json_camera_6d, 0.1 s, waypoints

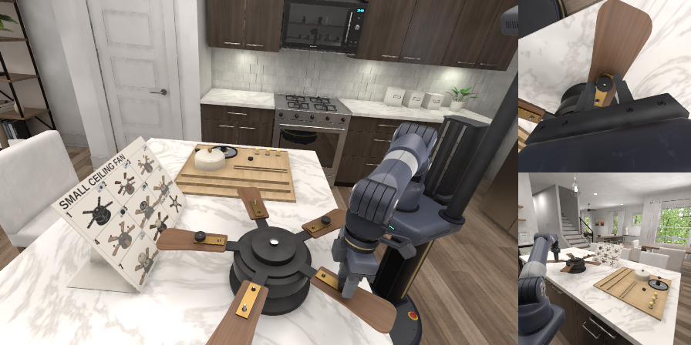R 192 247 573, -7 88 48, -6 47 -88, 37. Base. Camera 614, 7 -88 -47
{"arm": {"position": [0.192, 0.247, 0.573], "rotation": [0.996, 0.088, -0.021, -0.060, 0.473, -0.879], "gripper": 0.037}, "base": [0.000, 0.000, 0.000]}

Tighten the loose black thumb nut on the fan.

{"arm": {"position": [0.192, 0.246, 0.573], "rotation": [0.991, 0.004, 0.133, 0.115, 0.481, -0.869], "gripper": 0.036}, "base": [0.000, 0.000, 0.000]}
